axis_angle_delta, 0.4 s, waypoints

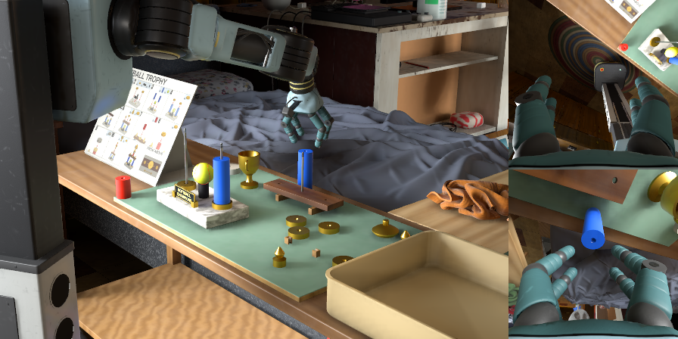R 651 -339 146, 29 -7 -96, 23 97 0, 50, tips 19 -33 131, 19 33 131, -19 33 131, -19 -33 131. L 410 237 443, 0 0 -100, 0 -100 0, 112, tips 19 66 131, 19 -66 131, -19 -66 131, -19 66 131. Base. Camera -1089 -791 654, 90 31 -31, 32 -95 0

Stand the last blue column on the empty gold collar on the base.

right position: 0.0 0.2 -3.9; gripper: 5.0; thumb: 0.0 0.0 0.0; index: 0.0 0.0 0.0; middle: 0.0 0.0 0.0; ring: 0.0 0.0 0.0
base: 0.0 0.0 0.0
